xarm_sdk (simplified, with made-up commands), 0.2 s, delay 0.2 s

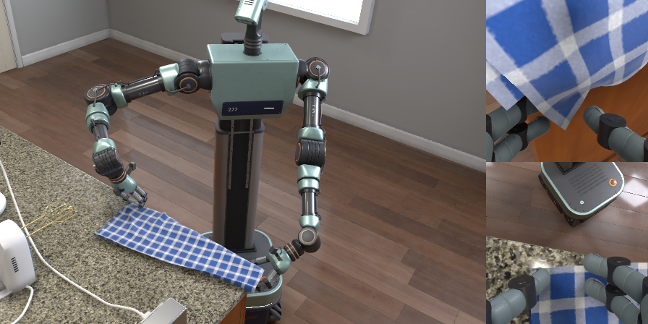R 340 -446 939, -26 29 -92, 52 84 12, 28, tips 0 -23 146, 12 22 146, -12 22 147. L 640 -79 820, 23 -86 -46, -97 -26 0, 28, tips 0 23 145, 12 -22 147, -12 -22 146. Camera 1742 -362 2061, -81 17 -56, 17 98 6
right.set_servo_cartesian([339.6, -446.3, 938.5, 172.3, -21.6, 151.1])
right.set_gripper_position(188)
right.move_thumb(0.0, -23.2, 145.8)
right.move_index(11.5, 21.8, 146.4)
right.move_middle(-11.5, 21.7, 146.9)
left.set_servo_cartesian([640.3, -79.3, 819.6, 180.0, -62.6, -75.1])
left.set_gripper_position(186)
left.move_thumb(0.0, 22.7, 145.1)
left.move_index(11.5, -22.1, 146.5)
left.move_middle(-11.5, -21.9, 146.4)

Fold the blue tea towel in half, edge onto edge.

right.set_servo_cartesian([339.6, -446.4, 938.5, 172.3, -21.6, 151.1])
right.move_thumb(0.0, -23.3, 145.8)
right.move_index(11.5, 21.4, 146.3)
right.move_middle(-11.5, 21.6, 147.0)
left.set_servo_cartesian([640.1, -76.9, 823.7, 179.9, -62.5, -75.1])
left.set_gripper_position(130)
left.move_thumb(0.0, 18.7, 145.1)
left.move_index(11.5, -17.1, 146.5)
left.move_middle(-11.5, -16.9, 146.4)
